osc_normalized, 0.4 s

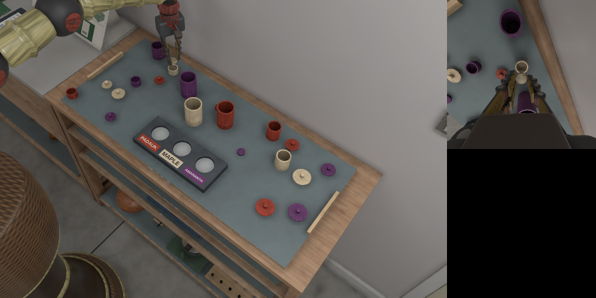R 807 -288 112, -1 0 -100, 68 -73 -1, 25. Base. Camera -273 -761 1232, 55 13 -83, 28 -96 3

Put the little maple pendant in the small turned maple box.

[0.055, 0.052, -0.091, 0.002, -0.001, -0.019, 0.67, 0.000, 0.000, 0.000]
